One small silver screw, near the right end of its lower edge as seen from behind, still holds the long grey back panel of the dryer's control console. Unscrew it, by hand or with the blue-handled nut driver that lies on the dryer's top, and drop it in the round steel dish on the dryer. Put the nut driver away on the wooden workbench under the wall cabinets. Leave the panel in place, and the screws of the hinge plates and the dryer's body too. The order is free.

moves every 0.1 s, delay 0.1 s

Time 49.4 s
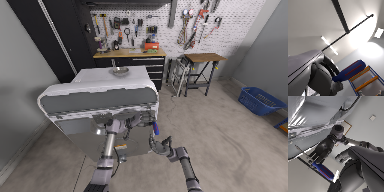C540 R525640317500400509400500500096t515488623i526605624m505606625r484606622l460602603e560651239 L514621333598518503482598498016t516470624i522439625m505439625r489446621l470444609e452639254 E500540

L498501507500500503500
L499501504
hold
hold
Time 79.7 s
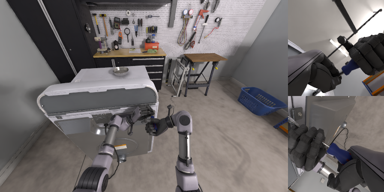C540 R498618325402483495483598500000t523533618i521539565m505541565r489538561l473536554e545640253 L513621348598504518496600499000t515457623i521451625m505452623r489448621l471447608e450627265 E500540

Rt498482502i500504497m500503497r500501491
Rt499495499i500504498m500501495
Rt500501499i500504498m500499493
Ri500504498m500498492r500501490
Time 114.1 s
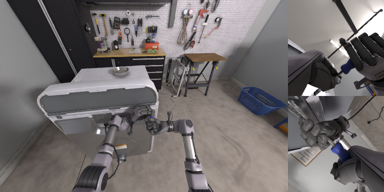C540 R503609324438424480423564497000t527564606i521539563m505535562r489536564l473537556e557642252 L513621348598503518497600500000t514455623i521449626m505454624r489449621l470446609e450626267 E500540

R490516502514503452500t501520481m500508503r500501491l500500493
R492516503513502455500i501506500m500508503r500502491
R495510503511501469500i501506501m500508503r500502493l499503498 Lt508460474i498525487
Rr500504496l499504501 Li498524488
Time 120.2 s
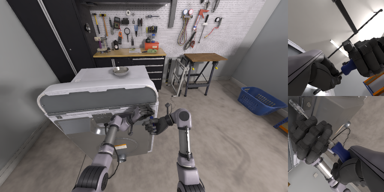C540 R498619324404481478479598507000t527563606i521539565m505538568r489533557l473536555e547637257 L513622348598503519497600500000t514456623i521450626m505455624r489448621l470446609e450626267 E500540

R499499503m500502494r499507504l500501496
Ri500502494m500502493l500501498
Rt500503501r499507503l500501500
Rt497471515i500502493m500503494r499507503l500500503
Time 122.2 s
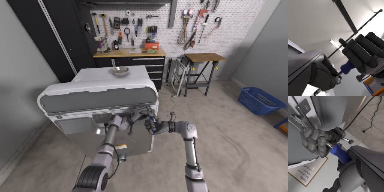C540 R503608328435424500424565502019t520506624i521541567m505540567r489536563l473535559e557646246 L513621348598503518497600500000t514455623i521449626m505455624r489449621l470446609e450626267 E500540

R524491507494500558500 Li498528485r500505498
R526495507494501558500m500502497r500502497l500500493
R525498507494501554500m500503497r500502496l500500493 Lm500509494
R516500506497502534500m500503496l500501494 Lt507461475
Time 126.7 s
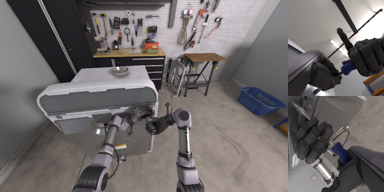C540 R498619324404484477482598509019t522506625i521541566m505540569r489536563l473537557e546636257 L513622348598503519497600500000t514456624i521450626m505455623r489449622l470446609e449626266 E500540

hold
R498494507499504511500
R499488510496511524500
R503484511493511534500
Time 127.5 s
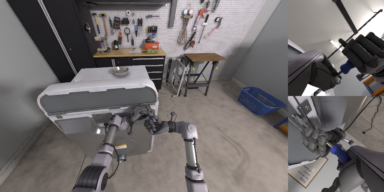C540 R503608328432427500427568503022t522506625i522543569m505542569r489536561l473537555e556646247 L513621348598503518497600500000t514455623i521449626m505455623r489449622l470446609e449626267 E500540

R502496506i500500491m500499491r500503494l501497498
Rm500500491l501496498
Ri500500491m500501490
R501498505502499504500m500501490l500501500
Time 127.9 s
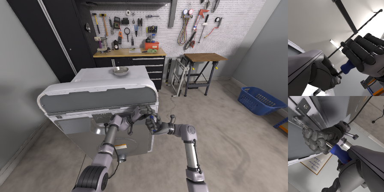C540 R505607328442419502419558501020t522506625i522541567m505540566r489535558l474534553e557647245 L513621348598503518497600500000t514455623i521449626m505455624r489449621l470446609e450626267 E500540

R506494505500499520500i500500491r500505498l499503501
R514491506498500538500
R519491507496500548500 Lr500505498
R522493507496501550500i500504498m500505504r500503498 Lt507460474
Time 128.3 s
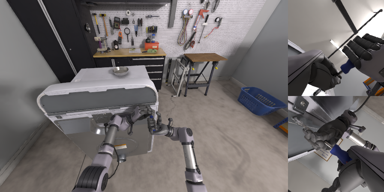C540 R510605329472404507404528499018t522506625i521539565m505537561r489536560l473536555e557648243 L513621348598503518497600500000t514455623i521449626m505455624r489450621l470446609e450626266 E500540

R522497507496502548500m500507503r500504496l500501499
R520499507496503544500m500508503r500502494l500501498
R512498506499502528500i500502495r500501491l500502498
R506498505501502512500i500500491m500504497r500502492l500501498 Lr500506497
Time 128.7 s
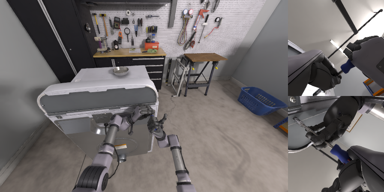C540 R520605331532407516406467500022t522506625i522543569m505542569r489536560l473537554e549648243 L513620348598503518497600500000t514455623i521449626m505455624r489450621l470446609e450626267 E500540

Rm500501492
Li498528486
Rt500499500i500501495m500497494r500503502l500500501
Rt501511501i500502495m500497493r500505503l500499502
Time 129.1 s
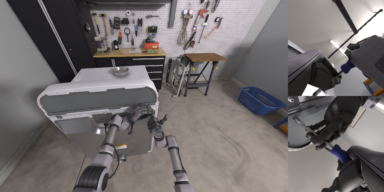C540 R521605331537408516407463500021t522506625i521540566m505542568r489535557l473536554e547648243 L513620348598503518497600500000t514455623i521448626m505455624r489451621l470446609e450626267 E500540

Rt503530500i500502494m500498492r499507503
Rt504537497i500501492m500501490
Rt504540489i500500491m500503493r500505499l500501498
Rt504539480m500504497r500504496l500501497
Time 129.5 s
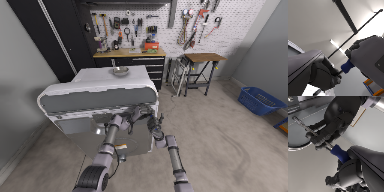C540 R521605331538409515408462499000t526537624i521540566m505537561r489537562l473536556e547647244 L513620348598503518497600500000t514455623i521448626m505455624r489451621l470446609e450626266 E500540

Rt503535477i500501492m500506502r500503494l500502496
Rt502526477m500507503r500502493l500502496
Rt501522478m500508503r500502492
Ri500501492m500508503
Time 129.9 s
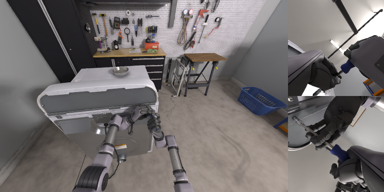C540 R521605331538409515408462499000t529562609i522541565m505539564r489536559l473537553e546647244 L513620348598503518497600500000t514455623i521448626m505455624r489451621l470446609e450626266 E500540

Rt501520481m500508503l500501499
hold
hold
R496494501509504490500t501519482i500502499m500496493r500503502l500500502
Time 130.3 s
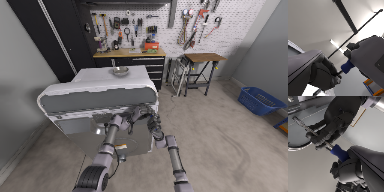C540 R521605331538409516408462500000t529564606i522541564m505544570r489536558l473536553e546647244 L513620348598503518497600500000t514455623i521448626m505455624r489451621l470446609e450626267 E500540

R491492497516505479500i500502498m500496494r500505503
R487492495520504469500i500503496r499506502l500500502
R484492494522503463500t500518482i500503495
R481496495520501457500i500502494m500501497r500504497l500500498
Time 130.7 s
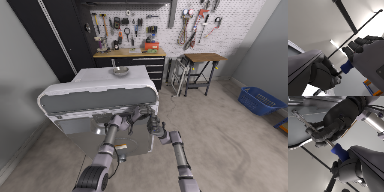C540 R515604328507400498400493498000t530565605i522541564m505539566r489538563l473536557e551645247 L513621348598503518497600500000t514455623i521449626m505455623r489450621l470446609e450626266 E500540

R479499497515500452500i500502494m500501497r500502494l500500496
R478505498513501448500
R481508500513502449500
R489505502510503465500 Li498527486
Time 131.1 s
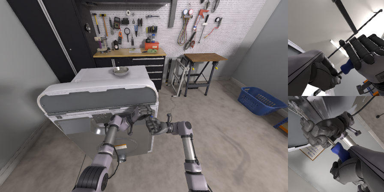C540 R505608325447417482416554497000t529564605i521539564m505536565r489534559l473536553e557643251 L513621348598503518497600500000t514455624i521449626m505455623r489450622l470446609e450626266 E500540

R496500503508503483500
Li498526486
hold
Rt499502502i500503499m500505499r500504498l500500501
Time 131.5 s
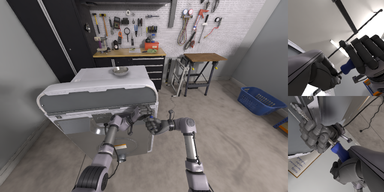C540 R503610325431430482429571501000t529564605i521540564m505537565r489535560l473536554e557642252 L513621348598503519497600500000t514455624i521450626m505455623r489450621l470446609e450626267 E500540

Rt496471516i500504498m500506500
Rt495468517m500506501l500501501
R497497502t495465513m500506501
Rt496467506m500506500
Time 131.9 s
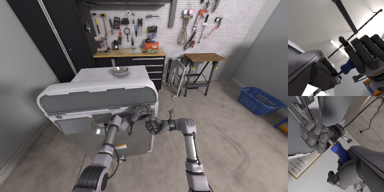C540 R503610325430431482430571501000t525537621i521540565m505538566r489535561l473536555e557642251 L513621348598503518497600500000t514455624i521450626m505455623r489450621l470446609e450626266 E500540

Rt497474502m500505498r500504496l500501499
Rt498483500m500504496l500501498
Ri500503496m500503495l500501497
Rm500503494r500503496l500500497
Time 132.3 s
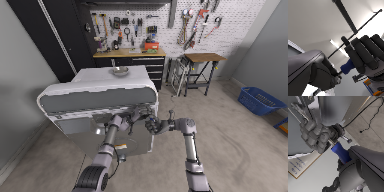C540 R503610325430431482430571501017t522507625i521540565m505538566r489535560l473537554e557642251 L513621348598503518497600500000t514455624i521450626m505455623r489450621l470446609e450626266 E500540

hold
Li498525487
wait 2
R501493507498504510500
R506489511491508523500
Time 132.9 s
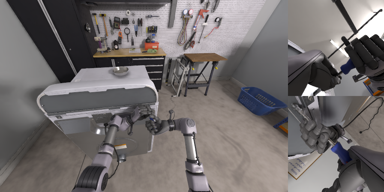C540 R503610325429431482430571502018t522506625i521539564m505538565r489534559l473537553e557642251 L513621348598503518497600500000t514455623i521449626m505455623r489450621l470446609e450626267 E500540

R512489512489507534500 Lt508460474
R518490512488504542500
R521493511491502545500 Li498527486
R521495509494501547500i500502497m500503499r500504500l500500503
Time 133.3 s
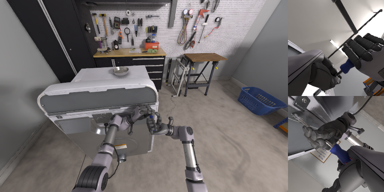C540 R509605328466406503406534500019t522505625i521541566m505538565r489535559l473536552e557648244 L513621348598503518497600500000t514455623i521449626m505454623r489450621l470446609e450626267 E500540

R521498509495501547500i500502494m500504497r500505500l500500505
R520500508496501543500i500501492r500505500l500500506
R513499507499501527500i500500491m500503494
Rm500502493r500503495l500501500 Li498528485
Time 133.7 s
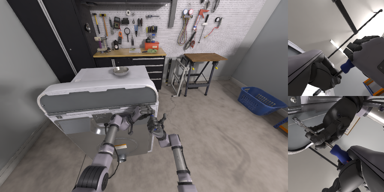C540 R519605330528405515404471500020t522506625i522541567m505540566r489537562l473536557e548648243 L513620348598503518497600500000t514455623i521448626m505454623r489451621l470446609e450626267 E500540

R504496505i500501491m500502492r500502492l500500495
hold
hold
Rt500499500i500503498m500502500r500501497
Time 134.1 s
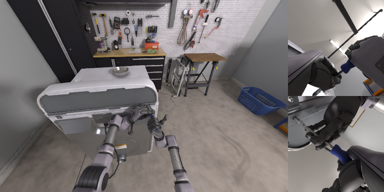C540 R521605331536408515407463499019t522506625i521540565m505539564r489537561l473536556e547647244 L514620348598503518497600500000t514455623i521448626m505454623r489451621l470446609e450626267 E500540

R501495504501503502500t501515500i500504498m500504501r500503496l500501498
Rt503531499i500504498m500506500r500503495l500502497
Rt504537497l499503497
Rt504538490i500502495r500502493l499503497
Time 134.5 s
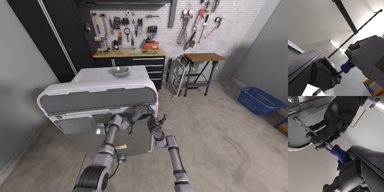C540 R521605331537408516407463500006t523520625i522541567m505540566r489536561l473536555e547648243 L514620348598503518497600500000t514455623i521448626m505454623r489451621l470446609e450626267 E500540

Rt504538481i500501493m500503495
Rt504534478i500501492m500502494r500502492l500501497
Rt502524479i500501492m500502493l500500497
Rt502521480m500502493l500500498
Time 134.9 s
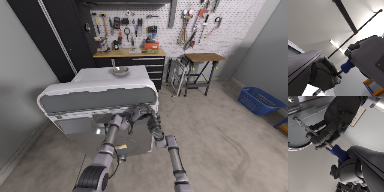C540 R521605331537409516407462500000t528560612i522541566m505540565r489536560l473537554e547648243 L514620348598503518497600500000t514455623i521448626m505454623r489451621l470446609e450626267 E500540

Rt501520481r500503494l500499499
Rt501519481r500503495l500500501
hold
R499495503504502499500
R495493499513504490500
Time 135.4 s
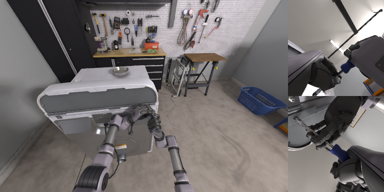C540 R521605331537408516407463500000t528564606i522541565m505539564r489535559l473536555e547648243 L514620348598503518497600500000t514455623i521448626m505454623r489451621l470446609e450626267 E500540

R490491494523506479500
R484491492527504466500
R480492493525501455500
R478496495521500449500t501519482i500501497m500504502r500503497 Li498527486
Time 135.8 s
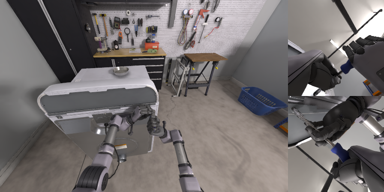C540 R514605327500400493400500497000t528565606i522541565m505538563r489536561l473536555e552644249 L513621348598503518497600500000t514455623i521449626m505455623r489450622l470446609e450626267 E500540

R477501496518499446500i500502496m500507504l500501497
R477508497516499445500i500502495r500503496
R479514499515499444500i500501493r500503495l500501497
R483518501515500443500i500501493m500507501r500504496
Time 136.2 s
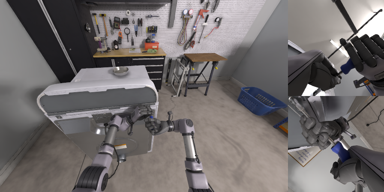C540 R503610324435428476426567499000t529564606i521540565m505539569r489534560l473537553e558642252 L513621348598503518497600500000t514455623i521449626m505455623r489450621l470446609e450626266 E500540

R489519502514500447500m500505498r500504498l500500501
R494511503511500464500
hold
hold
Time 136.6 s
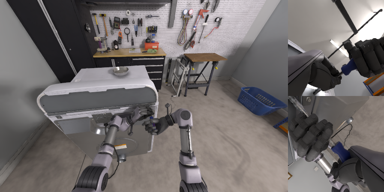C540 R498618323407475472473596505000t529564606i521539565m505539569r489533559l473536553e549636258 L513622348598503519497600500000t514456624i521450626m505456623r489450622l470446609e450626266 E500540

hold
Rt499503501i500503498m500502494r500505500l500500501
Rt496471515i500504497m500501491r499506502l500501502
Rt496468515i500503496m500501490r499507503l500501503
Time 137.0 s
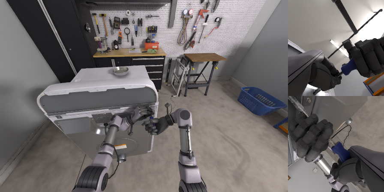C540 R498618323407476472474596505000t528560610i521539566m505538568r489533559l473536554e549636258 L513622348598503519497600500000t514456624i521450626m505456623r489450622l470446609e450626267 E500540

Rt496465512m500501490r499507503l500502503
Rt496467505i500504498r499508503
Rt497475502i500505500m500503494l500502501
Ri501506500m500504497r499507501l500501499
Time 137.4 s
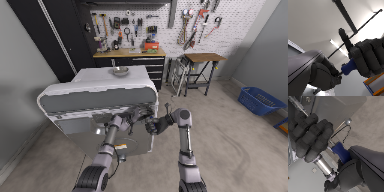C540 R498618323407477472475597505005t523516625i521538565m505535564r489534564l473537557e548636258 L513622348598503519497600500000t514456624i521450625m505456623r489450622l470446609e450626267 E500540

Ri501506500m500506501r500504497l500500496
Ri500505498m500507502r500502494l500499494
hold
hold
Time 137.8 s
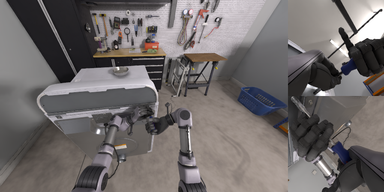C540 R499618323406479473476597508018t522507624i521541567m505538566r489536565l473537554e548636258 L513622348598503519497600500000t514456624i521450626m505456623r489449622l470446609e450626267 E500540

R498493507500506511500t500499500i500502494m500504497l500498501
R500487512495514524500i500501492m500503496l500498502
R506483513490513538500m500503495l500498503
R513480512488509549500i500501491l500500502
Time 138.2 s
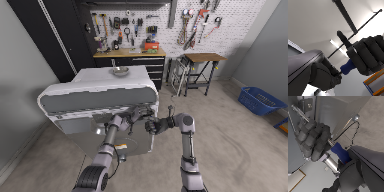C540 R499614325410458488457590507018t522506624i521540566m505538565r489535563l473535555e551640253 L513621348598503518497600500000t514456624i521450626m505455623r489449622l470446609e450626267 E500540

R519481511490504554500i500501492m500504497r500503497l500501500
R521484509493501555500m500505498r500503497l499502498 Li498527485
R523488509493501556500
R526491509494501557500
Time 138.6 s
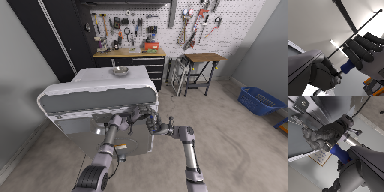C540 R508605328464407504407536499019t522506624i521539564m505540567r489536562l473536556e557648244 L513621348598503518497600500000t514455624i521449626m505455623r489450622l470446609e450626267 E500540

R526496508494502556500i501505500m500502494r500502497l500500498 Li498528485
R525500508495502553500i501506500m500502492r500502495l500501496
R516501506498503535500i501506500m500501491 Lr500505498
R507499505501502515500i500503496m500501490l500501497 Li498528485
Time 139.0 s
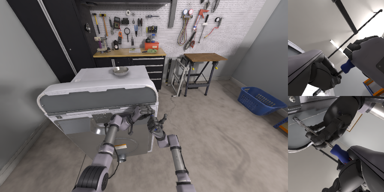C540 R521605331534407516406465500021t522506624i522543569m505540566r489537561l473536553e549648243 L513620348598503518497600500000t515455623i521448626m505455623r489451621l470446609e450626267 E500540

Ri500499491m500502493r500503497l500501498
R501495504502501502500i500499491m500504496r500503496l500501499 Lr500506497
hold
R501496504m500504504l500499502
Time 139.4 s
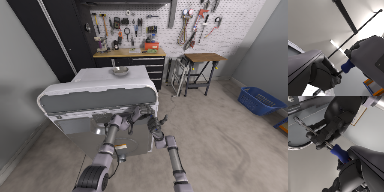C540 R522606331539410516408460500020t522506624i522542568m505538561r489537560l473537553e546648243 L513620348598503518497600500000t515455623i521448626m505455623r489451622l470446609e450626267 E500540

Rt500495500i500500495m500505505r500501497l500499502
Rt501509500i500501492m500506504r500502496l500499502
Rt503527500i500500492m500507503r500503495
Rt504537498i500500492m500506501r500503494l500500498
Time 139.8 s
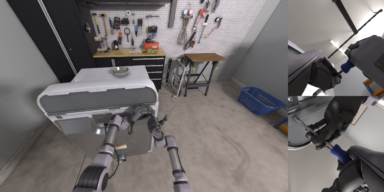C540 R522605331540410516409459500016t522510625i522541566m505540567r489536560l473535556e546647244 L513620348598503518497600500000t515455623i521448626m505455623r489451622l470446609e450626267 E500540

Rt504539491i500501491m500505498l500501496
Rt504539483i500501491m500503495r500503494l499502495
Rt503534481m500501491l499503496
Rt502525483i500502493m500500491r500503496
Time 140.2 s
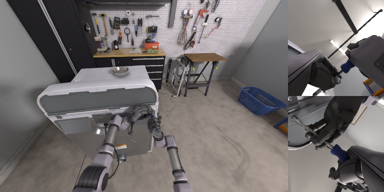C540 R522605331540410515409459499000t527556615i521540564m505541568r489536559l473536553e546647244 L514620348598503518497600500000t515455623i521448626m505455623r489451622l470446609e450626266 E500540

Rt502522483m500501491r500504497
Rt502521482m500502491r500504498l500502499
Rt501520482m500503494r500505498l500501500
Rt501520482m500504497l500500501
